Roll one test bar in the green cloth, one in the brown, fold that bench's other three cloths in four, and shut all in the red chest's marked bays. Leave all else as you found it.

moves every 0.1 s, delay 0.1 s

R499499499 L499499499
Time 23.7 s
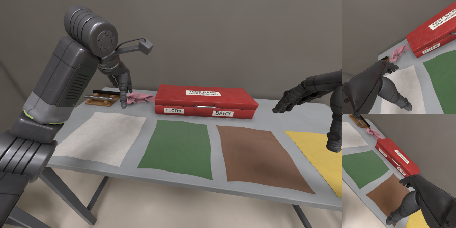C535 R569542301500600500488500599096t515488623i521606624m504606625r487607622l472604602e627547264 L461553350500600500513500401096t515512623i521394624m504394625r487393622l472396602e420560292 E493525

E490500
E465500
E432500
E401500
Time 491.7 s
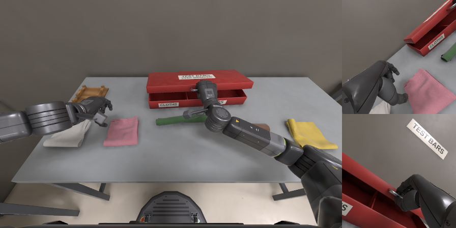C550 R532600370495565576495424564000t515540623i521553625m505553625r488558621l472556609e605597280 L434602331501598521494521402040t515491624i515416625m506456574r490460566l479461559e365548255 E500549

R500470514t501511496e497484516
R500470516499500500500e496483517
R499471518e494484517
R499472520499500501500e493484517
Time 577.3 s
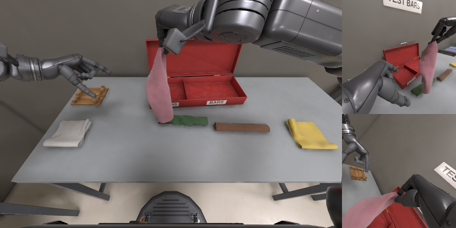C550 R494540342474585546437449558000t512539626i517551625m507545563r490543556l478542551e600534299 L441563336566575500468528409054t515501626i515408627m506456573r490460565l479461559e363550248 E500549

R500499496501481503500e514511492 L501495500504509503500t500501499i500498499m500500501r500500501e501494508
R500499495501481503500 L502495501504509503500t500499500i500501500
R501500495500481503500 L502493501505509503500t500493501i500507501m500500498r500500498l501500498
R501500496500481503500 L502494500505508502500t500499500i500501500m500501500r499500500l501500500
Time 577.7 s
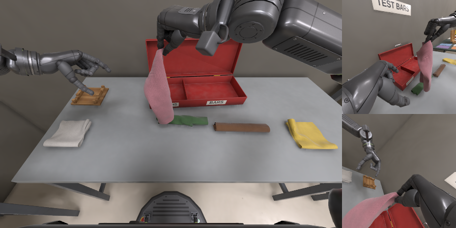C550 R493540341461583539426446540000t511539626i517551625m507545563r490543556l478542551e604537297 L440562337563578497457532415054t515501625i515407626m506456574r490460566l478461560e364549251 E500549

R501499497501481502500 L501494501505508502500t500498499i500502499m500500501r500500501
R500499497501482502500 L501495501504509502500t500499499i500501499m500500501r500500501l500500501
R500499497500482503500 L501495500504508502500t500497500i500504500
R500500497500482503500 L502495500505508501500t500497500i500503500
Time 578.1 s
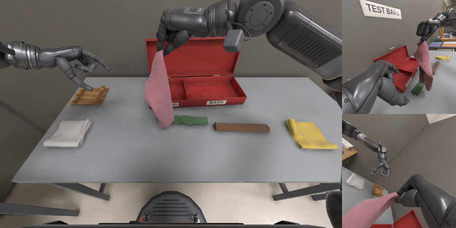C550 R492540339449581527420443518000t511539626i517551625m507545563r490543556l478542551e605544298 L440560337560580495445536424048t515497624i515411625m506457575r490460566l479461560e365549255 E500549

R500499496500483502500 L502495500505507501500t500491500i500509500m500500498r500500498l500500498
R500499496500484502500 L501495500504507501500t500496500i500502500m500500499r500500499l500500499
R500499496500486502500 L501495500503506501500t500495500i500505500
R500499497500488501500 L501495500503505501500t500499500i500499500m500500501r500500501l500500501
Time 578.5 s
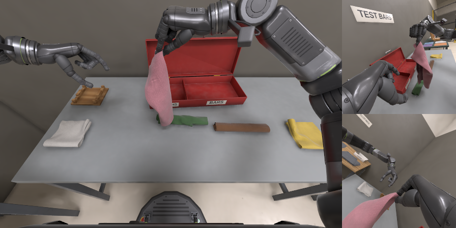C550 R492540337441579513420440498000t511539626i517550625m507545563r490543556l478542551e600553302 L440558337558581494437539433038t515490624i515418625m506456573r490460565l479461559e366549258 E500549

R500499497500489501500 L501496499503505500500t500499500i500502500
R500499497499491501500 L502497499502504500500t500498500i500503500
R500499497499493501500 L502497499502503500500t500493500i500509500m500500498r500500498l501500498
R501499498500495501500 L501497499502502501500t499500500i500501500m500500501r500499500l501500500
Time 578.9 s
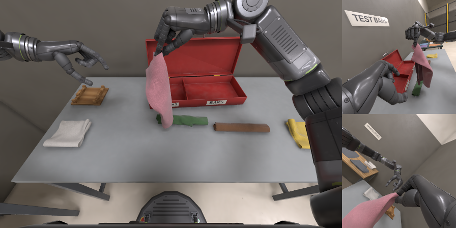C550 R491540336438578502422439485000t510539626i517550625m507545563r490543556l478542551e594557305 L441557338557582492432542440036t515489624i515419625m506457574r490460566l478461560e367549260 E500549

R501500498500496500500e497498502 L501498499t500493499i500506499m500500499r500500499l500500499
L501498499500501500500t500501500i500497500m500500501r500500501l500500501
hold
R501498499
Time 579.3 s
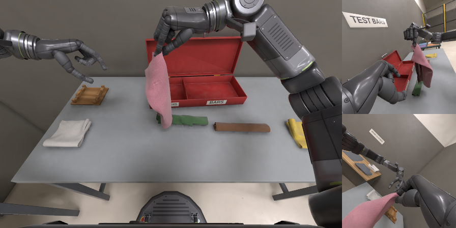C551 R491540336438578498424439481000t510539626i517550625m507545563r490543556l478542551e593556305 L440556338556582492430542442028t515483624i515425625m506457573r490460565l479461559e367548261 E500549

Lt500501500
hold
hold
hold
L506498501499501500500
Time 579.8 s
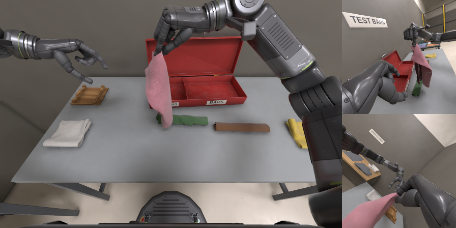C551 R491540336438578498423439481000t510539626i517550625m507545563r490543556l478542551e593556306 L440556338556582492430542442032t515486624i515421625m506457574r490460566l479461560e367548261 E500549

L511496504497503500500t500499500i500501500e505494514
L518494507493505501500
L523493510490506501500
L529493513488507502500
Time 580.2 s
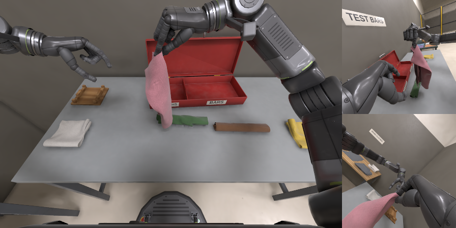C550 R491540336438578499423439481000t510539626i517550625m507545563r490543556l478542551e593556306 L445555340556582485428539443031t515485624i515422625m506457574r490460566l479461560e370547267 E500549

L532492514487508502500t500499500i500501500
L534492513485508503500
L534493512485508504500
L532495509486507504500
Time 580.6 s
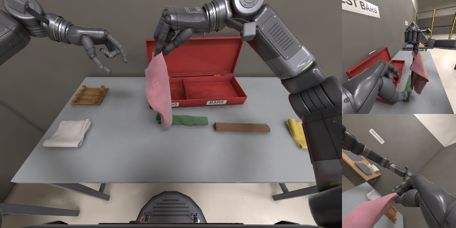C551 R491540336438578498423439481000t510539626i517550625m507545563r490543556l478542551e593556305 L457553345550578463420525445030t515485624i515422625m506457574r490460566l479461560e381543284 E500549

Re500500500 L529497505486506505500t500498500i500501500e535500531
L525499502485505507500t500496500i500505500e535505529
L523501500485505509500t500498500i500502500e535502525
L521501498487504509500t500496500i500504500e529496517
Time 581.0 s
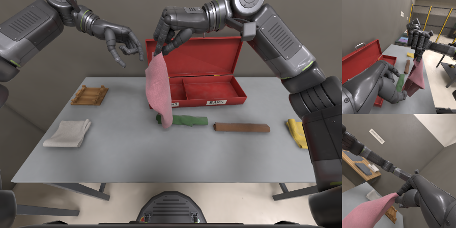C551 R491540335438578498423439481000t510539626i517550625m507545563r490543556l478542551e593556305 L469551347539571441414506450027t515483624i515424626m506457574r490460566l479461560e396542298 E500549

L518501495490502507500t500501500i500501500
L514502491495501504500t499500500i500499500
L511504486t499500500i500499500
L508505482t500499500
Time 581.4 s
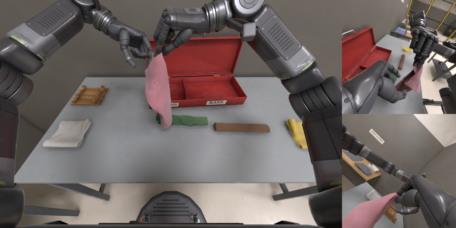C551 R491540335438578498424439481000t510539626i517550625m507545563r490543556l478542551e592556305 L476552345530564429412490453025t515481624i515426626m506457574r490460566l479461560e404541303 E500549

L507504480i500501500
L505503482t500495499i500506499m500500499r500500499l500500499
L504502487t500499500i500501500m500500501r500500501l501500500
L502501493m500500501r500500501
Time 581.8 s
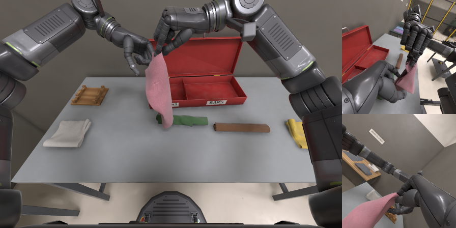C551 R491540335438578499424439481000t510539626i517550625m507545563r490543556l478542551e593556305 L480555338530564430412490453023t515480624i515427625m506457574r490460566l479461559e400543301 E500549

Ll500500501
hold
hold
hold
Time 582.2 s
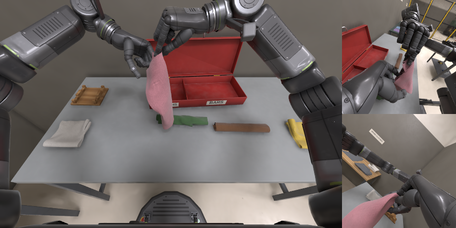C551 R491540336438578498424439481000t510539626i517550625m507545563r490543556l478542551e592556305 L480555336530564430412490453023t515480624i515427626m506457575r490460567l479461560e399544300 E500549

hold
hold
hold
hold
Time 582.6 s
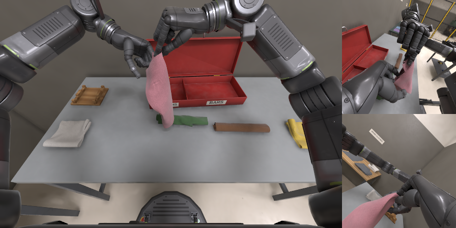C551 R491540335438578498424439481000t510539626i517550625m507545563r490543556l478542551e593556305 L480555336530564430412490453023t515480624i515427626m506457575r490460567l479461560e399544300 E500549

hold
hold
hold
hold
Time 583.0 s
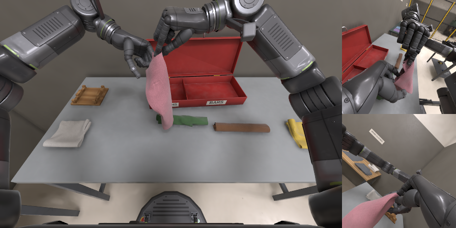C551 R491540335438578498424439481000t510539626i517550625m507545563r490543556l478542551e593556305 L480555336530564430412490453023t515480624i515427626m506457575r490460567l479461560e399544300 E500549

hold
hold
hold
hold
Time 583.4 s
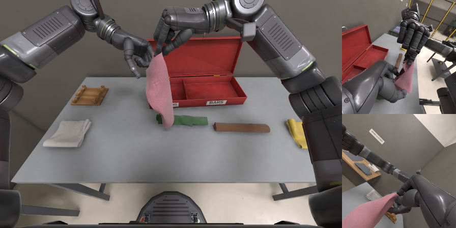C551 R491540335438578498424439481000t510539626i517550625m507545563r490543556l478542551e593556305 L480555336530564430412490453023t515480624i515427626m506457575r490460567l479461560e399544300 E500549

hold
Lt501499500i500502500
Lt501494499i500506499m500500499r500500499l500500499
Lt500498500i500502500
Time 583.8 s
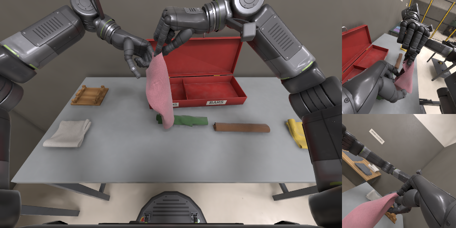C551 R491540335438578498424439481000t510539626i517550625m507545563r490543556l478542551e593556305 L480555336530564430412490453022t515479624i515428626m506457575r490460567l479461560e399544300 E500549

Lt500497500i500503500
Lt500491498i501510498m500500498r500500498l501500498
Lt500499500i500501500m500500501r500500501l501500500
Lt500495499i500505499m500499500r500500499
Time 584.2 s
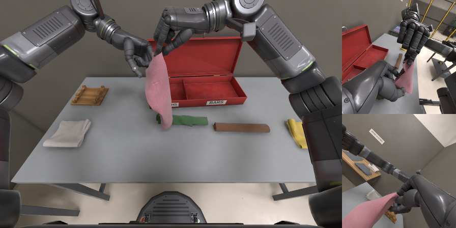C551 R491540336438578498424439481000t510539626i517550625m507545563r490543556l478542551e593556305 L480555336530564430412490453011t515472623i516436624m506457573r490460565l479461558e399544300 E500549

Lt500503501i499498501m500500501r500500501
Lt500501500
Lt501494499i501507499m500500499r500500499l500500499
Lt500498501i500501500m500500501r500500501l500500501
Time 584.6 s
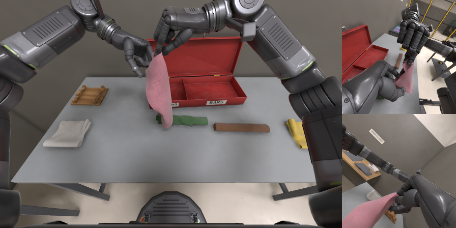C551 R491540335438578498424439481000t510539626i517550625m507545563r490543556l478542551e593556305 L480555336530564430412490453012t515473624i515434625m506457574r490460566l479461559e399544300 E500549

Lt500495500i500506499m500499500r500500499l500499500
Lt499502501i499498501m500500501r500500501l500500501
Lt500499500i500500501
Lt500494499i501504499m500500499r499500500l500500499
Lt500499500i500502500m499500500l501500500
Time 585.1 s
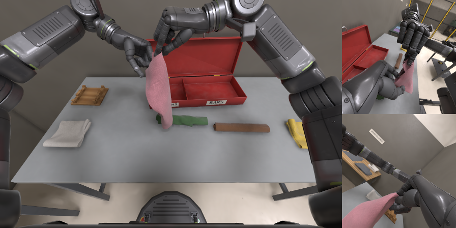C551 R491540335438578498424439481000t510539626i517550625m507545563r490543556l478542551e593556305 L480555336530564430412490453007t515469624i516438626m506457574r490460566l479461560e399544300 E500549

Lt500498499i500504499l501500500
Lt500492497i501510497m500500498r500499498l500500499
Lt500498501i500502501m500500501r500500501l500500501
Li500500502l500500501
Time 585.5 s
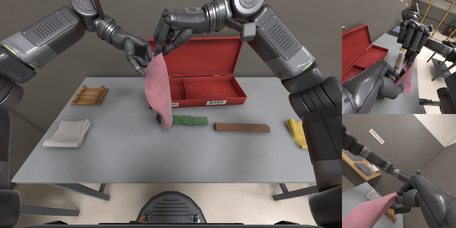C551 R491540335438578498424439481000t510539626i517550625m507545563r490543556l478542551e593556305 L480555336530564430412490453000t515463622i517446623m506456573r490460565l479461559e399544300 E500549

Lt500500502i500500502
Lt500496500i501505500
Lt500494500i501507499
Lt500494500i501507498
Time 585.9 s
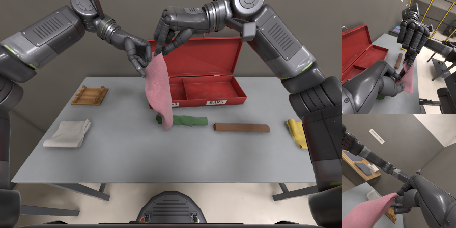C551 R491540335438578498424439481000t510539626i517550625m507545563r490543556l478542551e593556305 L480555336530564430412490453000t515462625i517446626m506457575r490460566l479461560e399544300 E500549

Lt500493500i501507498
Lt500493498i500505498
Lt501486495i502513495m500500498r500499498l500500498
Lt502479491i504521491m501500497r500500497l501500497
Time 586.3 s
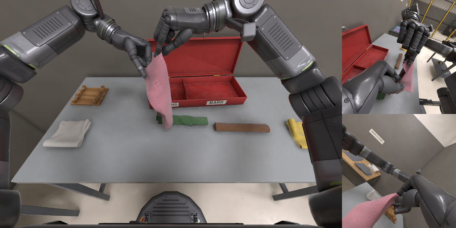C551 R491540335438578498424439481000t510539626i517550625m507545563r490543556l478542551e593556305 L480555336530564430412490453000t515462626i516448626m506457575r490460566l479461560e399544300 E500549

Lt502473490i504523490m501500497
Lm500500497r500500497l501499497
Lm500500497r500500497
Lm500500497r500500497l500500498
Lm500500497r500500497l500500498
Lm500500497l500500498
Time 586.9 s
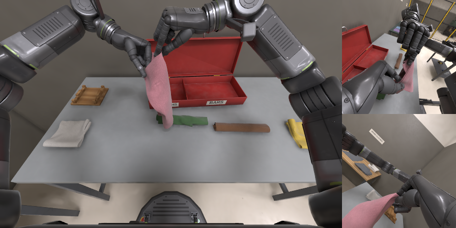C551 R491540335438578498424439481000t510539626i517550625m507545563r490543556l478542551e593556305 L480555336530564430412490453000t515462626i517448626m506456569r490460561l479460555e399544300 E500549

Lm500500497r500499497l500499498
R501499499500501500500 L500499499501499500500m500500497l500499498
R501499499500503500500 L498498498503499499500m500500497r500499498
R501499499500506500500 L496497498505497498500m500499498r500499498l500499498
R501499498499508500500 L494496498508495497500e484498488
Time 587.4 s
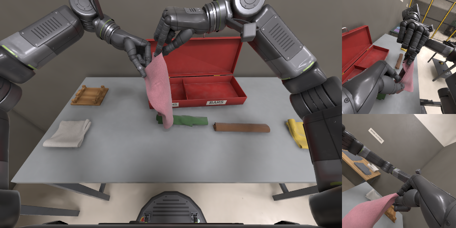C551 R491540336438578500423439483000t510539626i517550625m507545563r490543556l478542551e594556304 L479555336532566432413492452000t515462626i517448626m506456564r490459557l478459552e396544299 E500549

R502499498499510500500 L492495497511494496500m500499499r500498499
R502498499499512500500 L490494497513493496500
R502498500499513500500 L490494498513493496500
R502499499499513501500 L492494498513492497500
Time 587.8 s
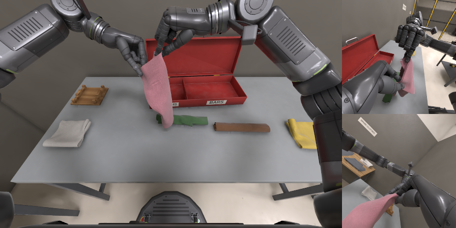C551 R491540336438578508421439495000t510539626i517550625m507545563r490543556l478542551e598554302 L477554336540573445417503445000t515462626i517448626m506455563r490457556l478458551e390543293 E500549

R502499500499513500500 L493494498512492498500
R502498500499512500500 L494494498511493499500
R502498501499512500500 L495494498511493500500
R502499501499513499500 L495493498511492500500
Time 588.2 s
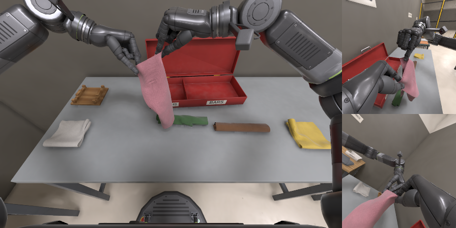C551 R492540337441579518422439511000t510539626i517550625m507545563r490543556l478542551e604549298 L474552337548580464424517437000t515462626i517448626m506455563r490457556l478458551e382544286 E500549

R502499501499513499500 L495493499510491500500
R502498501498513499500e505479493 L496493499510491501500
R502498501498513499500 L496493499511491501500
R502498502498513499500 L496492499511491501500
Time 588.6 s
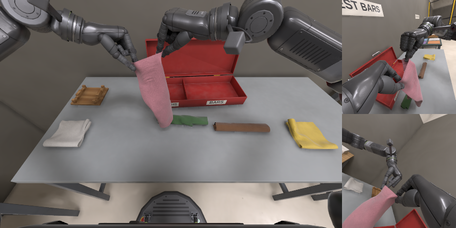C550 R492540339446580527425440527000t510540626i517551625m507545563r490543556l478542551e607541296 L472549338550585483432527432000t515462626i517448626m506455563r490457556l478458551e377542280 E500549

R501499502497513499500 L497493500510491502500
R501499502497513499500t507526490 L498493500509491502500
R501498502498513500500 L498493500509491502500
R500498503498514500500 L498493501509491503500
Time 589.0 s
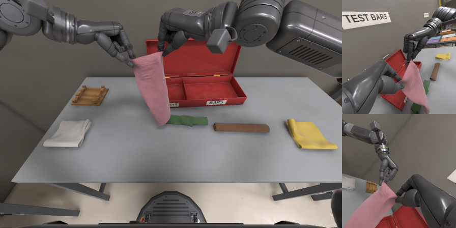C550 R493541340453582534431443544000t510540625i517551625m507545563r490543556l478542551e606536295 L470547339549587503441536428000t515461626i517448626m506455563r490457556l478458551e374541275 E500549

R500498503497514500500e491490504 L499493502509490503500e497490492
R500499503497515501500 L499492503509489503500
R500499504497516501500 L499492504509489503500
R500498505497515501500 L500493505509490503500
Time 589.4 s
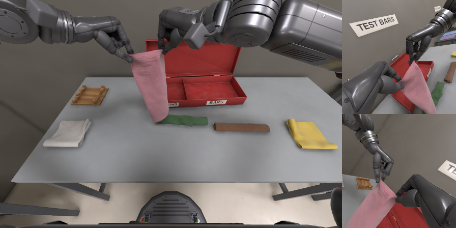C550 R493540342461583540442444560000t509540625i517550625m507545563r490543556l478542551e602533297 L469544341544587522451544425000t515461626i517448626m506455563r490457556l478458551e373537271 E500549

R500498504497514501500 L500493504508490503500
R501499503497512501500 L500493504507491502500
R501499502498509501500 L501494503506493502500
R500499502499507501500 L501496502504495502500
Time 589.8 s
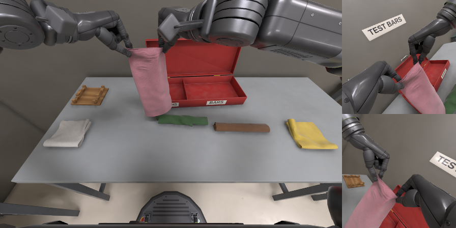C550 R493540345468584543457446573000t509541625i517550625m507545563r490543556l478542551e597530300 L468541344536585538460551424000t515461626i517448626m506455563r490457556l478458551e374535272 E500549

R501499501500504500500
L501498500501499500500
hold
hold
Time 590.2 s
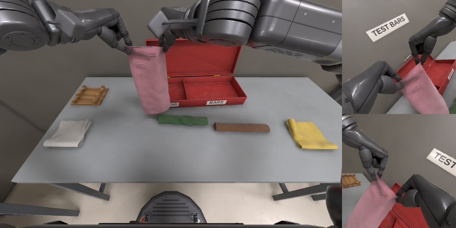C550 R493540346471585545463447576000t508541625i517550625m507545563r490543556l478542551e595529301 L468540345533584543463553424000t515461626i517448626m506455563r490457556l478458551e375534273 E500549

hold
hold
hold
hold
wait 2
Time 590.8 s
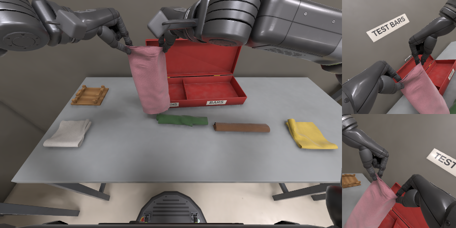C550 R493540346471585545462447576000t508541625i517550625m507545563r490543556l478542551e595529301 L468540345533584543463553424000t515461626i517448626m506455563r490457556l478458551e375534273 E500549

hold
hold
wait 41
R509498505499501501500 L509499504499499499500
R519498513498501502500e514503492 L519498511498497497500
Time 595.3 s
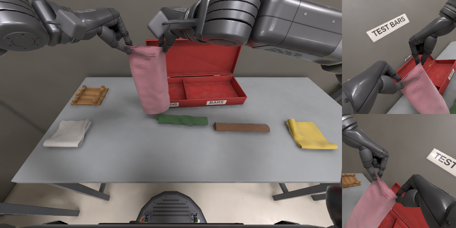C550 R493540346471585544462447576000t508541625i517550625m507545563r490543556l478542551e595529301 L468540345533584543463553424000t515461626i517448626m506455563r490457556l478458551e375534273 E500549

R529497522498502502500 L529497519496494495500
R535496528497502503500 L534497525496493493500e528490532
R532497531497502504500 L530497528496494493500e527491528
R523498530497503503500 L522498527496495493500
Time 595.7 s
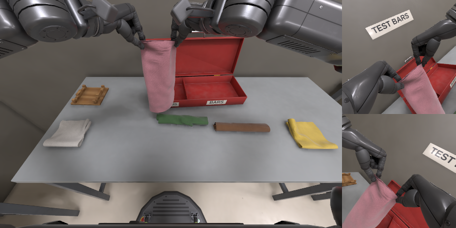C550 R504539354469585542466449579000t508541625i517550625m507545563r490543556l478542551e602531297 L479539353536584541473552419000t514461626i517448626m506455563r490457556l478458551e384530284 E500549

R511499527497503502500 L510498525497496493500
R501499524498502502500 L500499524498498494500
R497500524499502502500 L496501525498499495500
R497502525499502502500 L496502525499499495500
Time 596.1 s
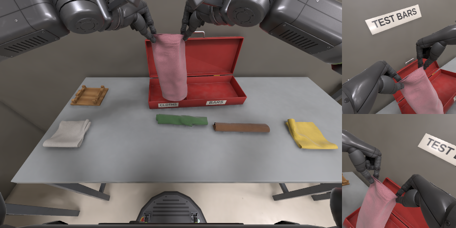C550 R509539367467586539471451582000t508541625i517550625m507545563r490543556l478542551e602534297 L484540365541583538482549415000t514461626i517448626m506455563r490457556l478458551e390531291 E500549

R498503524498502502500 L498503523499499495500
R499504521498502502500 L498504521499499496500e506504506
R499505515499502501500e492501505 L499505516499499497500
R500506510e495500503 L499505510
